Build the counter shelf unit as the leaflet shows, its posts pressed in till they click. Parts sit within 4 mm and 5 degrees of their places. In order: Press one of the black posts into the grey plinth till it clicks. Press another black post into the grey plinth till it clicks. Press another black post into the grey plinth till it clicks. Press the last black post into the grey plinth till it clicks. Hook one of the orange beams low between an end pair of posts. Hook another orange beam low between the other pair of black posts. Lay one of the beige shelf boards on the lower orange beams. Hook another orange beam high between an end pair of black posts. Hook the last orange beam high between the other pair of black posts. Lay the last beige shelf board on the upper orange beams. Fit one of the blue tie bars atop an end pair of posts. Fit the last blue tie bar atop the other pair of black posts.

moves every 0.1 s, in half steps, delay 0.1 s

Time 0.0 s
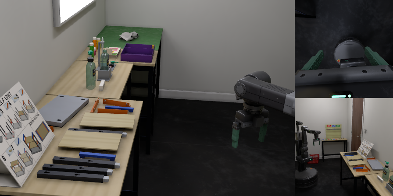C522 R594669573500600500590500544110e644599496

hold
R500498500
R500490500e500492500
R502482499e500480500
R502472499e500470500
R502464499e500464500
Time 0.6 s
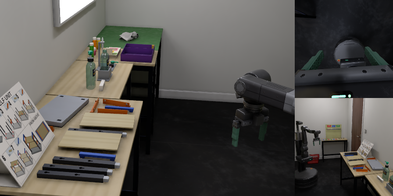C522 R594667573500600500590500544110e644597496

R499456498e500460500
R499450498e502458499
R502450499e502458499
R502452499e502458499
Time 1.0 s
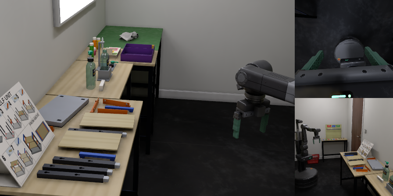C522 R594658573500600500590500544110e644589496

R502456499e500458500
R500458500e500458500
R502458499e500458500
R502460499e500458500
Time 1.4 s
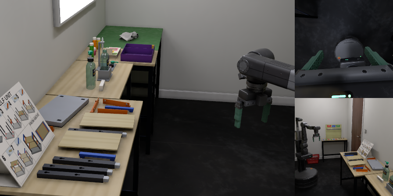C522 R594648573500600500590500544110e644580496

R502458499e500458500
R500458500e500458500
R500456500e500458500
R499458498e500458500
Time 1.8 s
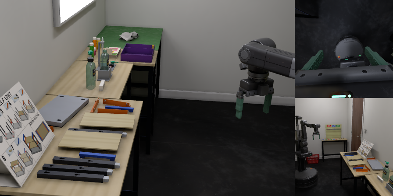C522 R594639573500600500590500544110e644570496

R501458497e500458500
R502458499e500458500
R502456499e500458500
R502460499e500458500
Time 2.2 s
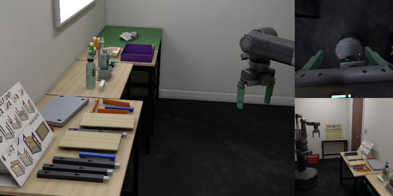C522 R594631573500600500590500544110e644561496

R502460499e500458500
R500458500e500458500
R500456500e500458500
R502456499e500458500
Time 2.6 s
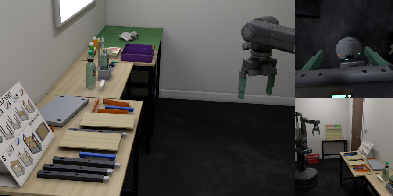C522 R594621573500600500590500544110e644552496

R502458499e500458500
R501458497e500458500
R501460497e500458500
R502458499e500458500
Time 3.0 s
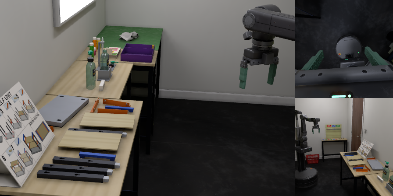C522 R594612573500600500590500544110e644543496

R500458500e500458500
R500464500e498458501
R502472499e498460501
R502480499e500472500
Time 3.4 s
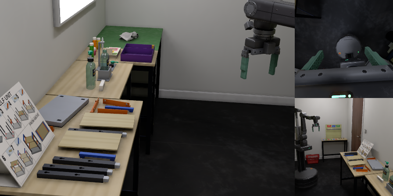C522 R594603573500600500590500544110e644534496

hold
hold
hold
hold
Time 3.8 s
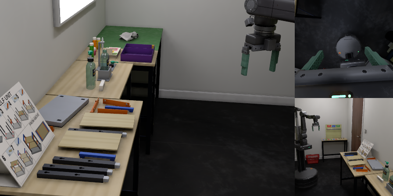C522 R594601573500600500590500544110e644531496

R502496499
B501500501
B505498504
B511496508
R501500502 B517495512
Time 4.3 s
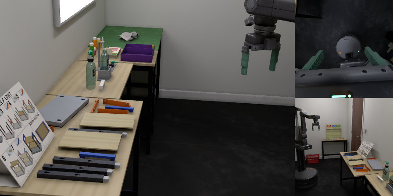C522 R594601573500600500590500544110e644531497

B522493516
B527492520
B533490524
B538489528
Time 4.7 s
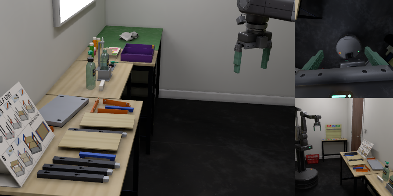C522 R588601579500600500588500548110e641531506

B542487531
B546486534
B550485537
B554485540
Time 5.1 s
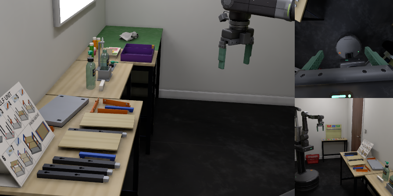C522 R575601591500600500583500556110e635531522

B557484543
B561483545
B564482547
B566481549
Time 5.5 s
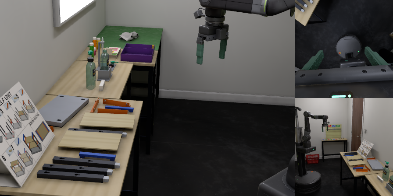C522 R556601604500600500575500566110e624531543

B568481550
B570481551
B571480552
B572480553
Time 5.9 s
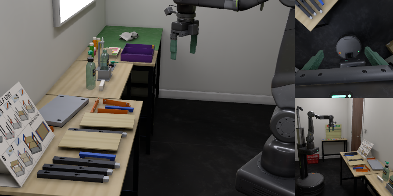C522 R534601615500600500566500575110e608531567

B572480554
B572480553
B571480553
B570481552
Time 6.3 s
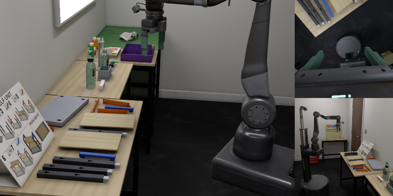C522 R503601626500600500551500586110e586531589

B569481551
B567481549
B565482548
B562483546
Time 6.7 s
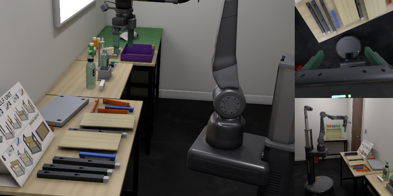C522 R474601630500600500537500593110e563531607

B559483544
B556484541
B552485538
B548486535
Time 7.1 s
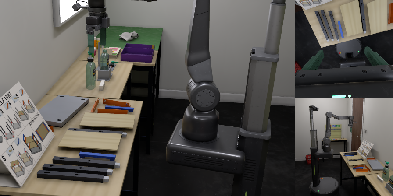C522 R452601631500600500526500597110e541531619

B543487532
B539488529
B534489526
B529491522
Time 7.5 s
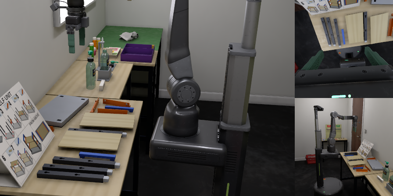C522 R431601629500600500515500599110e523531626

B524493518
B519494514
B513495510
B508497506
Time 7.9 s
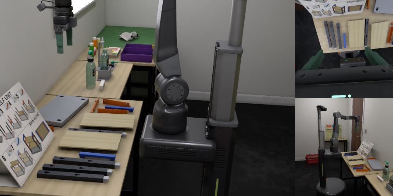C522 R421601627500600500509500600110e513531629

hold
hold
hold
hold
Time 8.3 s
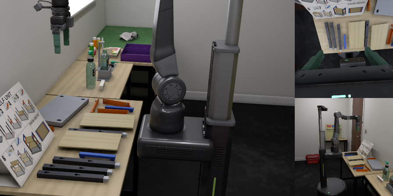C522 R419601626500600500508500600110e511531630

hold
R504518511501500496460
R507542523500500490460
R511570539501502486460
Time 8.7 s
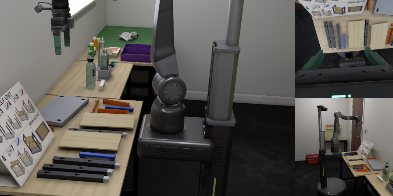C522 R420604628502600500508499600110e510531630

R516588551501502483500
R520600556500500480460
R520602559500500480460
R523604558500502480460
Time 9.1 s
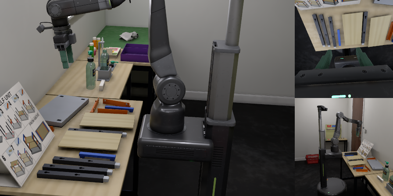C522 R423623638516599500509498600054e502532630

R526602558500502480460
R528602559500500480476
R528602559500500480500
R529602558499502482500
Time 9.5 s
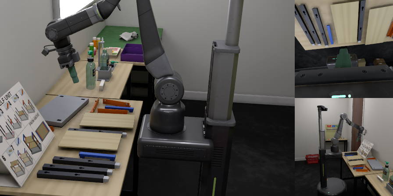C522 R428646651531595500509497600000e487536633

R530602556499502482500
R533600556499500482500
R533600556498500483500
R534600554498500483500
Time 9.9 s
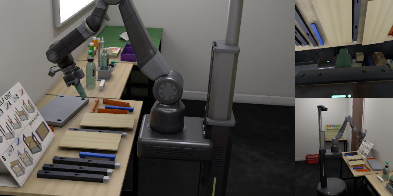C522 R435668663544590498510497599000e468545639

R537600554498500483500
R535598550497498485500
R533594546497498488500
R527582536497500490500
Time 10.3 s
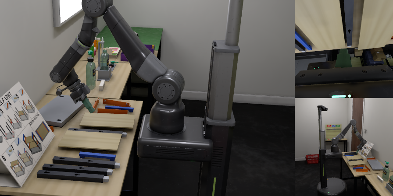C522 R441687673554584496510499600000e451560650

R520566526499500492500
R513546515499498494500
R509530507500498497500
R506514502
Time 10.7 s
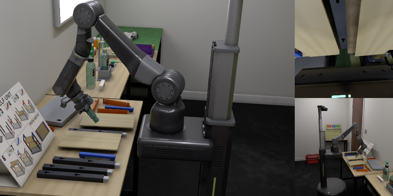C522 R445702680560580495509500600000e442572657

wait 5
R503498500
hold
hold
R501498498
hold
R501508498
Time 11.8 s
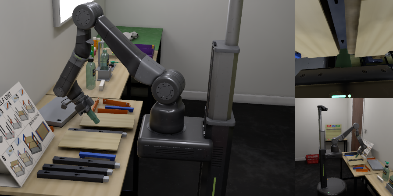C522 R446704680560580495509500600000e441573657

R500524497
R498534496
R498534496
R500528497
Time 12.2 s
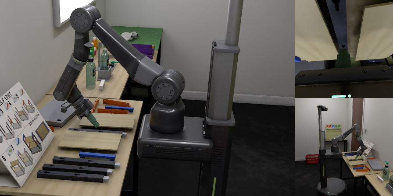C522 R446708680560580495509500600000e438577658

R500522497
R500514503
R501506508
R502504514
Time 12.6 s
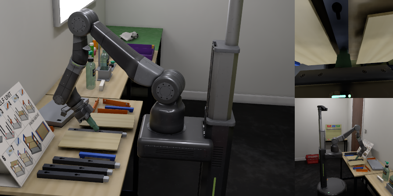C522 R445713679560580495509500600000e436581658

R503504515
R503498512502500501533
R502484507
R513472500
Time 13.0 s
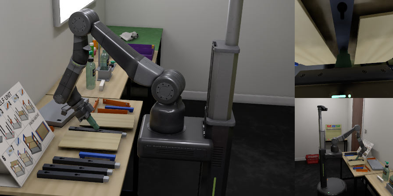C522 R445713682560580495509500600000e436581660

R532470494
R548472494
R554470496
R548472497
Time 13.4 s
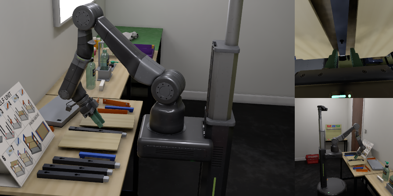C522 R452706682560580495509500600033e440575660

R536480495
R522488497
R510494497
hold
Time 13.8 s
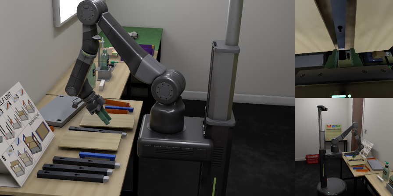C522 R459703681560580495509500600033e445570660

hold
hold
R488510499500504500500
R474524500500508500500
R467532500500510500500
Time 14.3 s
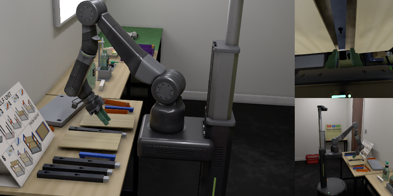C522 R457704681560580494511500599033e444570660

R471532498500510500500
R484532498
R497532498
R503532500
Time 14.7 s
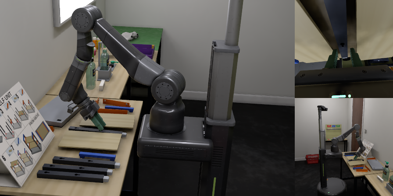C522 R452712681560580491516500599033e439578662

R503530500
R503518500
hold
hold
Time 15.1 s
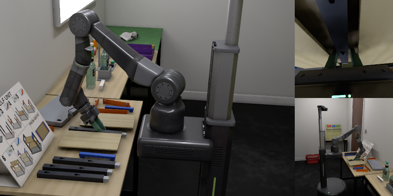C522 R452717681560580491516500599033e436583663

R501500498500500500467
R501500498
hold
hold
R503496500
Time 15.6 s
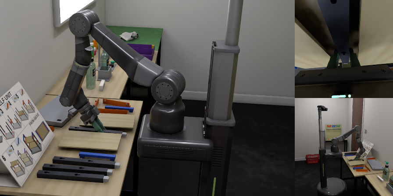C522 R452717681560580491516500599026e436583663

R503482500
R501466498
R501450498
R501440498
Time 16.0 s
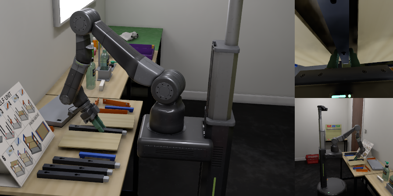C522 R452715681560580491516500599026e438580662

R501444498
R501458498
R501478498
R501492498
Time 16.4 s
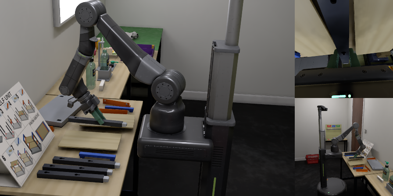C522 R452703681560580491516500599026e443571660

hold
hold
R496488512509508505500
R486478527523516510500
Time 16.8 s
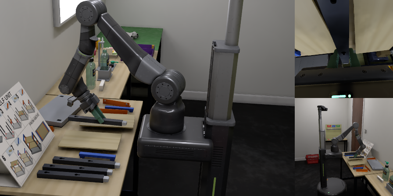C522 R452702681560580491516499599026e444571660

R476468550536526515500
R467464573547532518500
R456464593553536523500
R451468603554538524500
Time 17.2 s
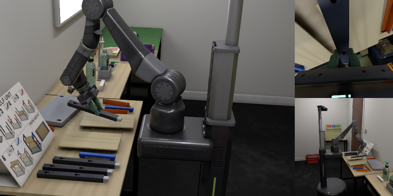C522 R446695694549587504538475589026e450564661

R450468611555538527500
R450466613554538529500
R452464615552538530500
R451464616552538530500
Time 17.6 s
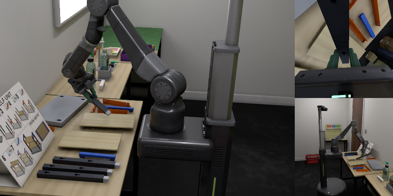C522 R435688718536590526567456560026e455562666

R452464617551538532500
R454464616553538533500
R456468615552538535500
R458476614550536536500
